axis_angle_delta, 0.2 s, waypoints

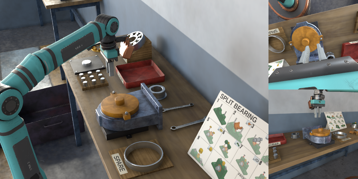R 513 132 259, 0 1 -100, 22 97 1, 26. Camera -222 -1222 1054, 46 73 -50, 83 -56 -5

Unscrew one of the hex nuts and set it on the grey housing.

position: 1.3 -4.9 -0.4; rotation: -0.26 -0.13 -0.96 2.3
